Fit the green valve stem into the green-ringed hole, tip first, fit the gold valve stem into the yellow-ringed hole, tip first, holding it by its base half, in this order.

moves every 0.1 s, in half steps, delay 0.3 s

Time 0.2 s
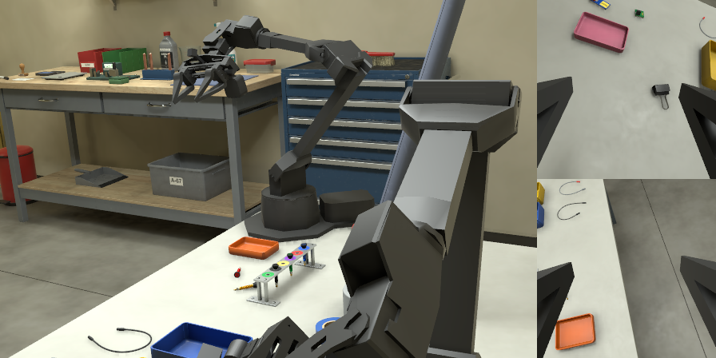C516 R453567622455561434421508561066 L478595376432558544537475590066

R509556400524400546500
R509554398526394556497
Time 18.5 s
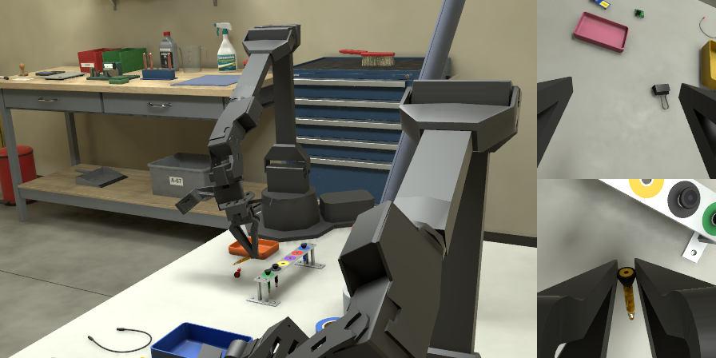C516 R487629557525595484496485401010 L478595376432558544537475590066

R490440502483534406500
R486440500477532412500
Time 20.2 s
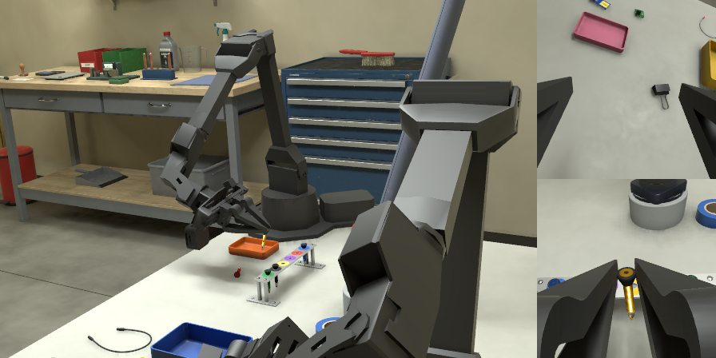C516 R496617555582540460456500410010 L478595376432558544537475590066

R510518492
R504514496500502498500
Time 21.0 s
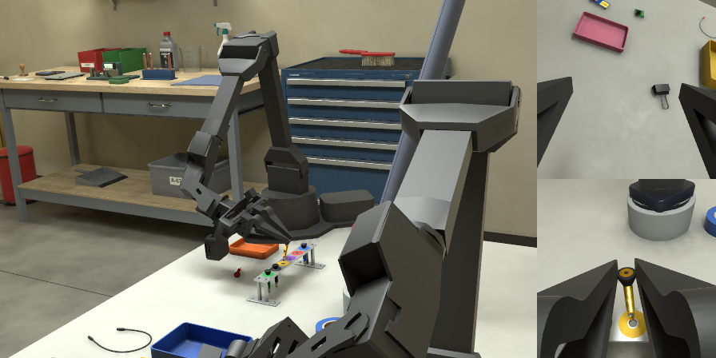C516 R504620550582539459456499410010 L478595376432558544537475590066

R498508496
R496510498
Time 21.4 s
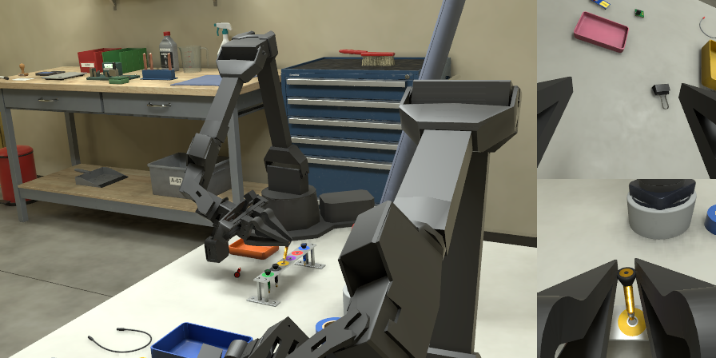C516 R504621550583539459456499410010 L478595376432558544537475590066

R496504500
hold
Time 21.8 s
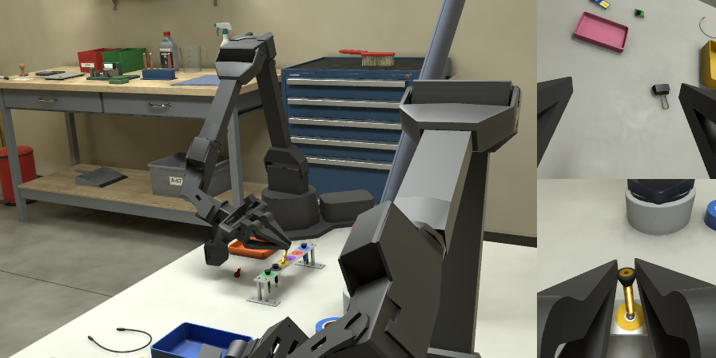C516 R503623550582539459456499410010 L478595376432558544537475590066

R490486494502500518500
R486482494502500524500
R484478494502500526500
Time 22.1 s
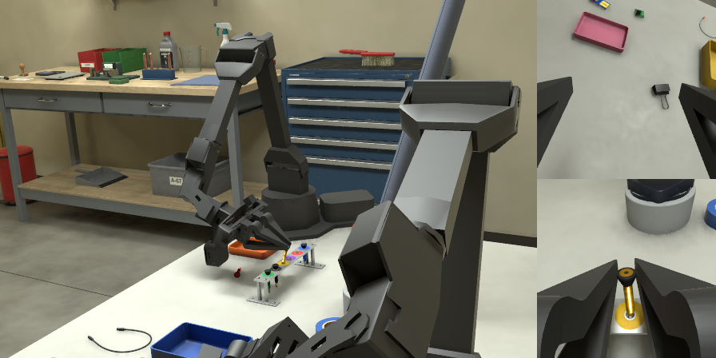C516 R503623550582539459456499410010 L478595376432558544537475590066

R484482496502500524500
R484484496500500524500
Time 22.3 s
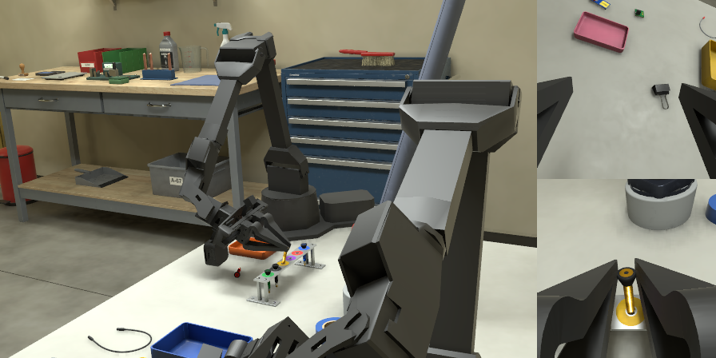C516 R503624550581542460456501410010 L478595376432558544537475590066

R486486496500500520500
R486486494498500518500
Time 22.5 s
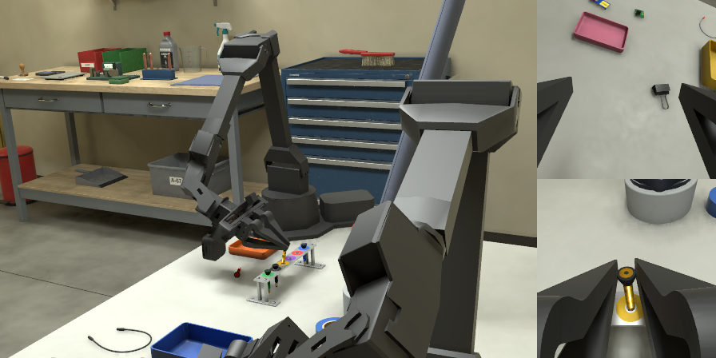C516 R502623551579548461456500410010 L478595376432558544537475590066

R488486496498500514500
R492488496498500510500
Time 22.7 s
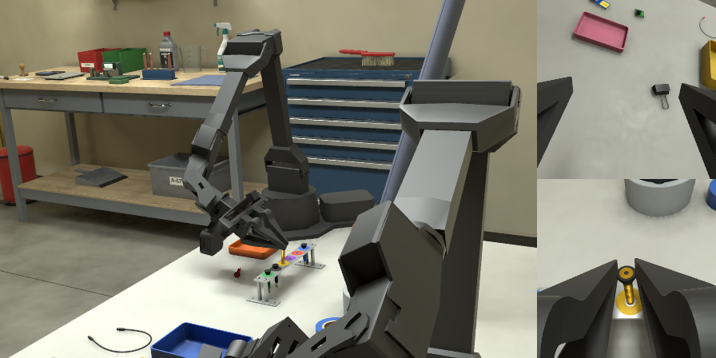C516 R502623551576553462456500410011 L478595376432558544537475590066

hold
hold
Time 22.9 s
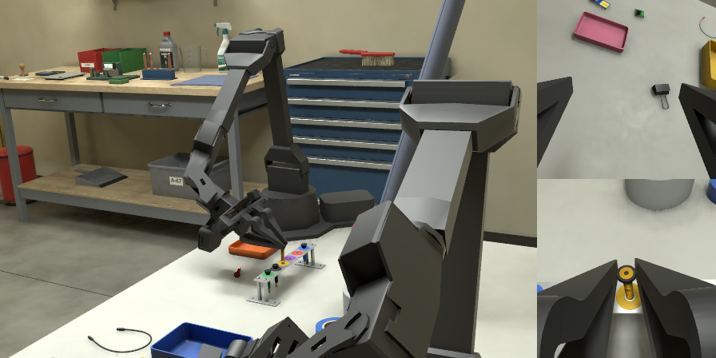C516 R501623551574556463456500410011 L478595376432558544537475590066

hold
R500498496500500504500
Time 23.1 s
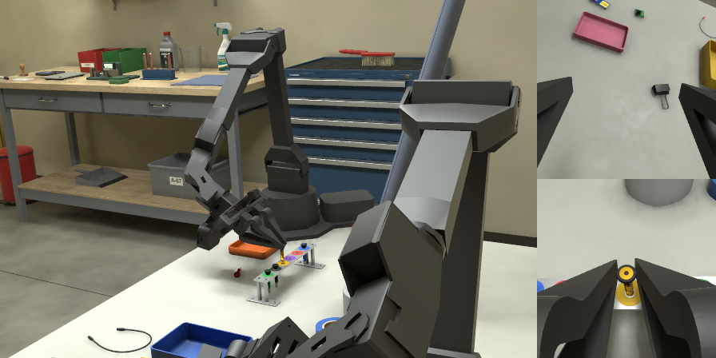C516 R501623552573558464456499410011 L478595376432558544537475590066

R504510498502500504500
R504520498
R502526498
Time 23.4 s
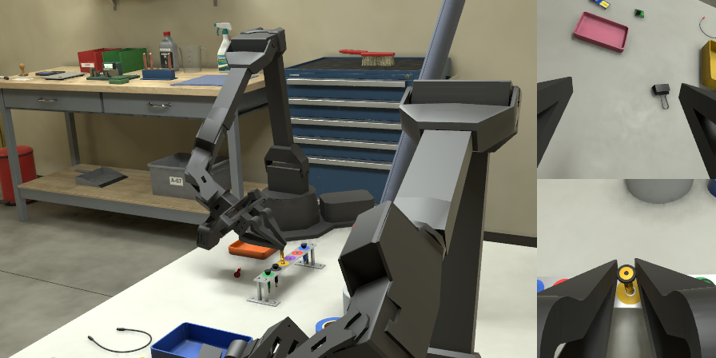C516 R501624552573558464456500410011 L478595376432558544537475590066

R500528498500502500500
R498524500
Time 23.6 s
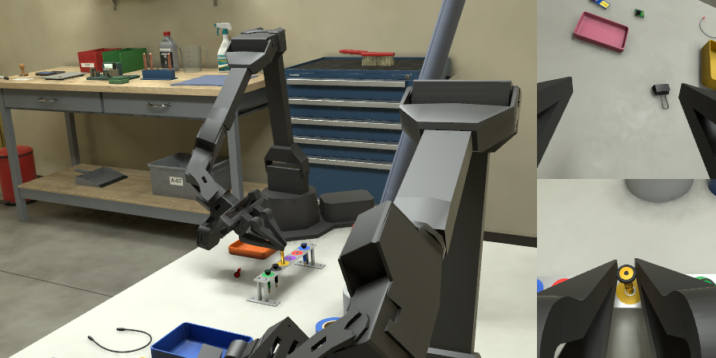C516 R501624551572559465456500410011 L478595376432558544537475590066

R500520500
R500516500
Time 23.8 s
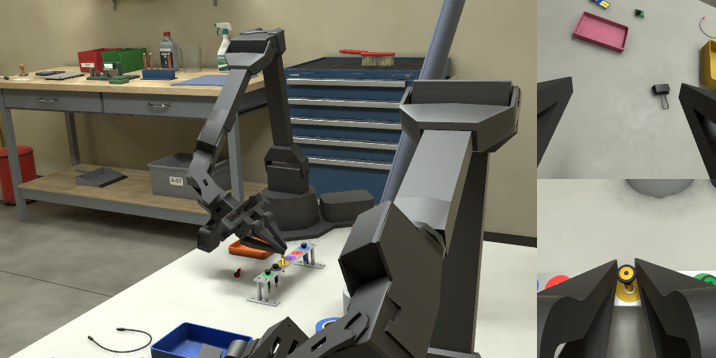C516 R501626551572560465457500410011 L478595376432558544537475590066

hold
hold
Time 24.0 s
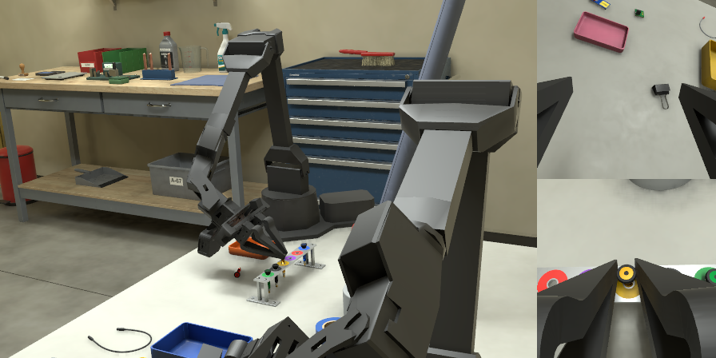C516 R501628551572560465456500410011 L478595376432558544537475590066

hold
R500496498498500500510
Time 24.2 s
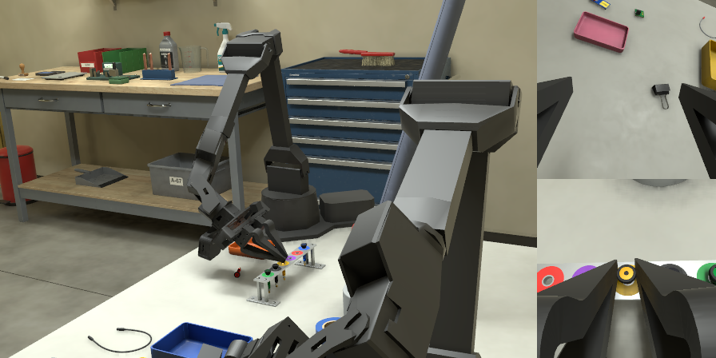C516 R501630551572560465456500410011 L478595376432558544537475590066

R498492496496500502508
R498490494
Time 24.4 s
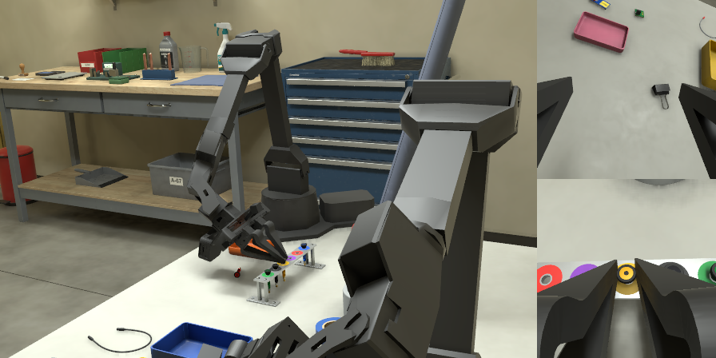C516 R501630551572560464456500410011 L478595376432558544537475590066

hold
hold
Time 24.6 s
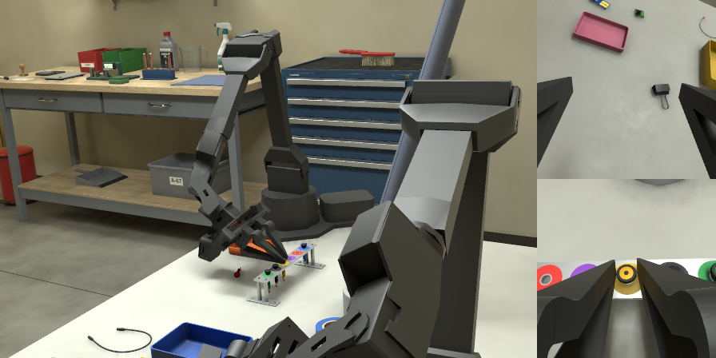C516 R501630551572560464456500410018 L478595376432558544537475590066

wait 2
R496462496496500502505
R490436502494500502511
R476418524494500502500
R456420550494500504507
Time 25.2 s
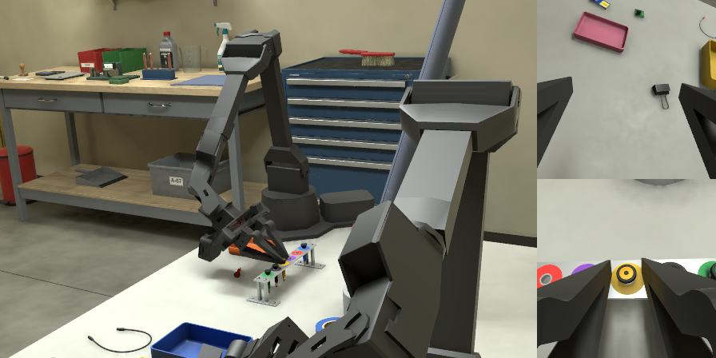C516 R501630551572560464456500410019 L478595376432558544537475590066

R436426568
R427430577494500506503
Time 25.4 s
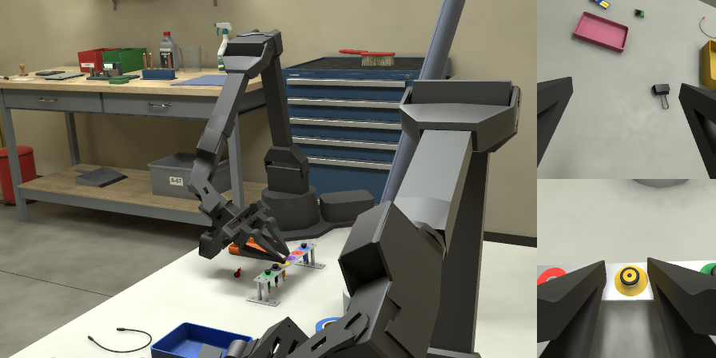C516 R501628552572560465456501410029 L478595376432558544537475590066

R434440570
R446450554
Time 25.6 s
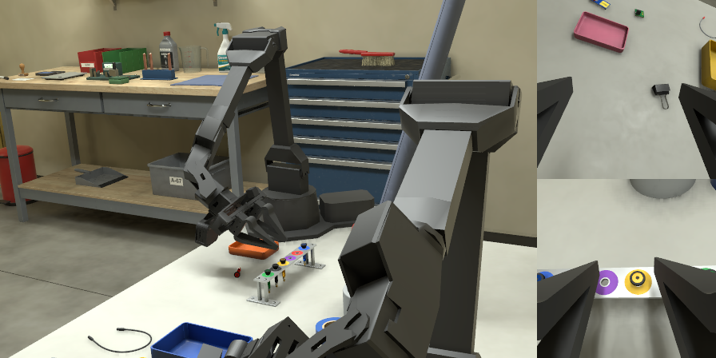C516 R499622555572560465456500410036 L478595376432558544537475590066

R466464532
hold
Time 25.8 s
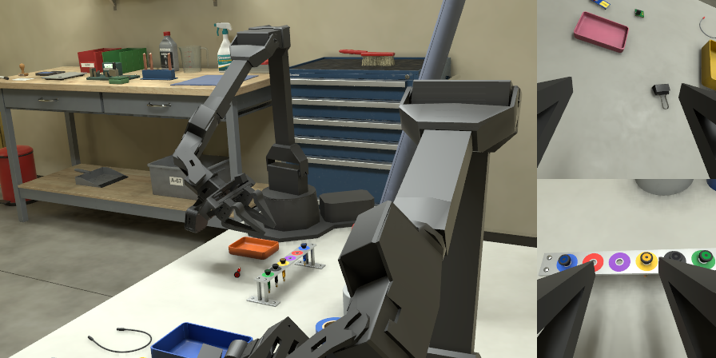C516 R493617561572560464456499410039 L478595376432558544537475590066

hold
R494484498
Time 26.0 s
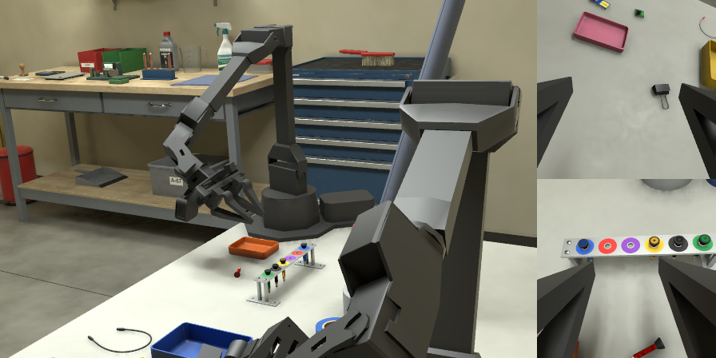C516 R488614567571560464455499410039 L478595376432558544537475590066

hold
hold
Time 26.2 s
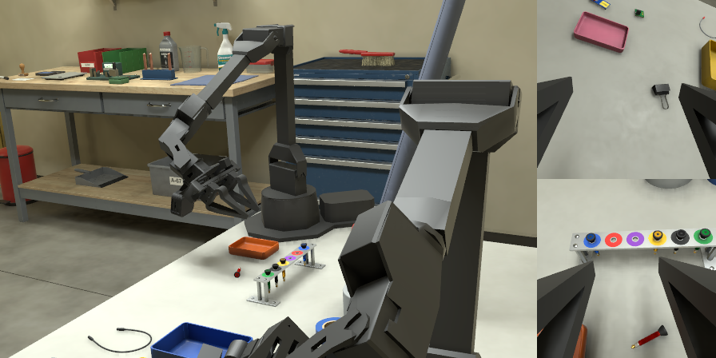C516 R487613569572560464456499410039 L478595376432558544537475590066

hold
hold
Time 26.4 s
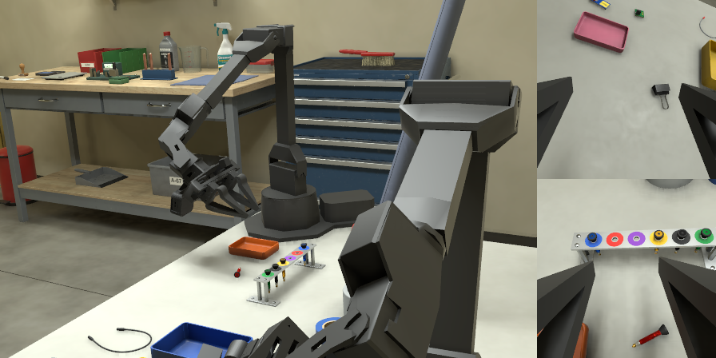C516 R487613569572560464456499410039 L478595376432558544537475590066

hold
hold
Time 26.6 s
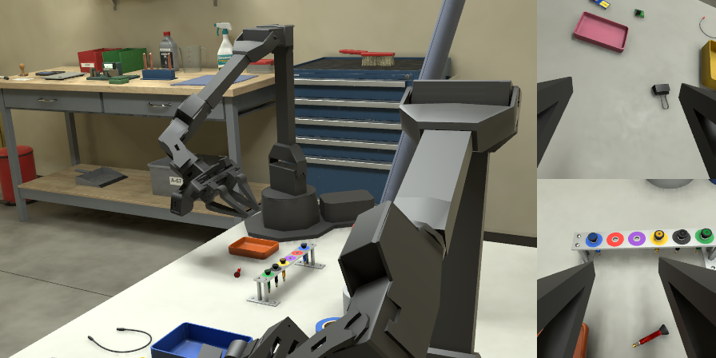C516 R487613569572560464456499410039 L478595376432558544537475590066

hold
hold
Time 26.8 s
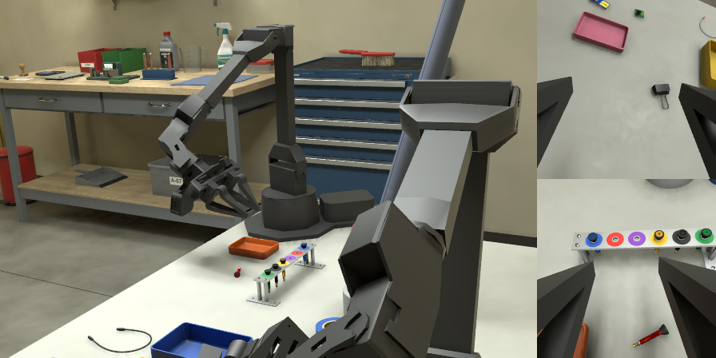C516 R487613569572560464456499410039 L478595376432558544537475590066

hold
